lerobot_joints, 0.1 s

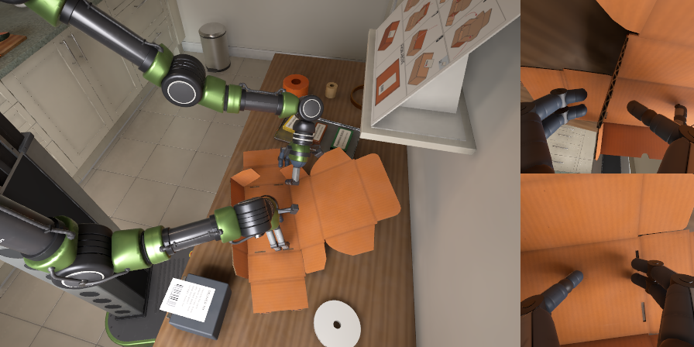R joints -12 4 86 35 -66 90, 556 -81 19, 33 -6 -94, -5 -100 5, 66, tips 0 -43 142, 12 41 143, -12 41 143. L joints -4 37 41 41 -91 99, 592 107 43, -33 1 -95, 3 -100 -2, 50, tips 0 34 131, 12 -33 132, -12 -33 132. Torso joints 749. Base. Camera 489 -457 812, 2 60 -80, 99 -9 -4
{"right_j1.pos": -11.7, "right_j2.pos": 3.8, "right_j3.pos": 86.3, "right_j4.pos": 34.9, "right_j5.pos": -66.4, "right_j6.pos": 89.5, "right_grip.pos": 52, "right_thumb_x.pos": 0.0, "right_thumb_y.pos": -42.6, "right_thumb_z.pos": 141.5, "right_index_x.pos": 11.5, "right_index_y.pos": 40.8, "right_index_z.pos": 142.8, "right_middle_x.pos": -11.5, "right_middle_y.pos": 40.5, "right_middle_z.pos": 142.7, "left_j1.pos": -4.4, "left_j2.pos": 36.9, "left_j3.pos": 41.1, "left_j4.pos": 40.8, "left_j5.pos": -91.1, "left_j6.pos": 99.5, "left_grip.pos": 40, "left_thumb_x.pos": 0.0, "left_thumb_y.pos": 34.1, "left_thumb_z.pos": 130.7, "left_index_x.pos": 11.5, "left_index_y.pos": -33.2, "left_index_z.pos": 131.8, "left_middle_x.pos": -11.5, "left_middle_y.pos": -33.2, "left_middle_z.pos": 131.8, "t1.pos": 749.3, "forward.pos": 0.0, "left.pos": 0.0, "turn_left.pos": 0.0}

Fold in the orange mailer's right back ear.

{"right_j1.pos": -11.6, "right_j2.pos": 3.7, "right_j3.pos": 85.0, "right_j4.pos": 35.0, "right_j5.pos": -65.7, "right_j6.pos": 88.7, "right_grip.pos": 40, "right_thumb_x.pos": 0.0, "right_thumb_y.pos": -38.6, "right_thumb_z.pos": 142.6, "right_index_x.pos": 11.5, "right_index_y.pos": 41.5, "right_index_z.pos": 143.4, "right_middle_x.pos": -11.5, "right_middle_y.pos": 34.1, "right_middle_z.pos": 143.5, "left_j1.pos": -4.4, "left_j2.pos": 37.1, "left_j3.pos": 40.9, "left_j4.pos": 40.8, "left_j5.pos": -91.0, "left_j6.pos": 99.3, "left_grip.pos": 40, "left_thumb_x.pos": 0.0, "left_thumb_y.pos": 34.0, "left_thumb_z.pos": 130.8, "left_index_x.pos": 11.5, "left_index_y.pos": -33.0, "left_index_z.pos": 131.4, "left_middle_x.pos": -11.5, "left_middle_y.pos": -33.1, "left_middle_z.pos": 131.9, "t1.pos": 748.6, "forward.pos": -0.2, "left.pos": 0.0, "turn_left.pos": 0.0}
